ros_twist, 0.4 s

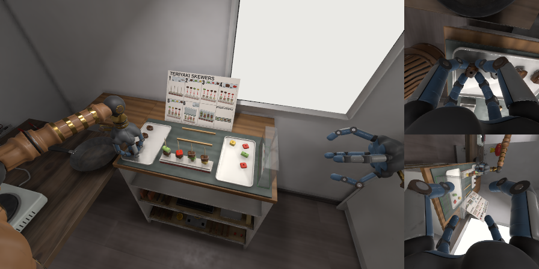R 562 -391 260, 12 94 -33, 73 14 67, 112, tips 0 -66 179, 66 0 179, 0 66 178, -66 0 178. L 676 432 38, 0 0 -100, 69 73 0, 34, tips 0 25 180, 23 -1 179, 0 -28 180, -23 1 179. Base. Head 7 45. Camera 117 10 760, 70 9 -71, 12 -99 0

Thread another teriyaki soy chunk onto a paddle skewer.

right_twist: {linear: {x: 0.000, y: 0.000, z: 0.000}, angular: {x: 0.00, y: 0.00, z: 0.00}}
right_gripper: {position: 0.112}
right_thumb: {thumb_x: 0.000, thumb_y: 0.000, thumb_z: 0.000}
right_index: {index_x: 0.000, index_y: 0.000, index_z: 0.000}
right_middle: {middle_x: 0.000, middle_y: 0.000, middle_z: 0.000}
right_ring: {ring_x: 0.000, ring_y: 0.000, ring_z: 0.000}
left_twist: {linear: {x: 0.000, y: -0.003, z: 0.171}, angular: {x: 0.00, y: 0.00, z: 0.07}}
left_gripper: {position: 0.019}
left_thumb: {thumb_x: 0.000, thumb_y: 0.000, thumb_z: 0.000}
left_index: {index_x: 0.000, index_y: 0.000, index_z: 0.000}
left_middle: {middle_x: 0.000, middle_y: 0.000, middle_z: 0.000}
left_ring: {ring_x: 0.000, ring_y: 0.000, ring_z: 0.000}
cmd_vel: {linear: {x: 0.000, y: 0.000}, angular: {z: 0.000}}
head: {pan: 0.00, tilt: 0.00}
